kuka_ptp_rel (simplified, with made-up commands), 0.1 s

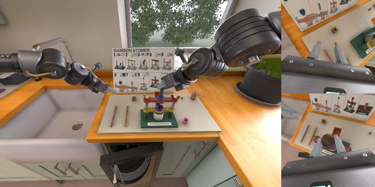R joints 133 32 -106 128 -56 -8 -21, 524 -108 255, 59 36 -72, 51 -86 0, 35. L joints 120 39 -120 108 -34 0 -62, 622 164 161, 48 -47 -74, -70 -72 0, 41. Torso joints 848. Base. Camera 137 -1 511, 79 -1 -62, -1 -100 0

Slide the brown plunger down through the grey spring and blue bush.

R: PTP_REL {A1 -0.23, A2 -0.01, A3 -0.07, A4 0.02, A5 0.05, A6 -0.27, A7 -0.08}
R: GRIP(30.9)
